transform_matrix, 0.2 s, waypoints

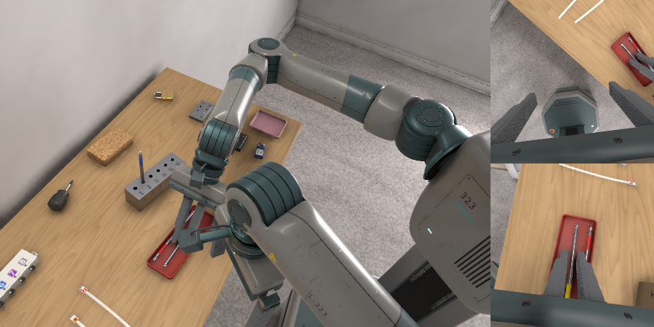R 606 -310 876, 39 31 -87, 61 -79 -1, 16. L 596 -102 1067, 0 0 -100, 0 -100 0, 128. Camera 780 91 1689, -39 -52 -76, -89 43 16
right matrix: 0.690 0.608 0.392 0.606 0.525 -0.794 0.306 -0.310 0.498 -0.006 -0.867 0.876; gripper: 0.016
left matrix: 1.000 0.001 -0.003 0.596 0.001 -1.000 0.002 -0.102 -0.003 -0.002 -1.000 1.067; gripper: 0.128

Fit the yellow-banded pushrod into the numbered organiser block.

right matrix: 0.690 0.608 0.393 0.606 0.525 -0.794 0.306 -0.310 0.498 -0.005 -0.867 0.870
left matrix: 1.000 0.001 -0.002 0.596 0.001 -1.000 0.001 -0.102 -0.002 -0.001 -1.000 1.067
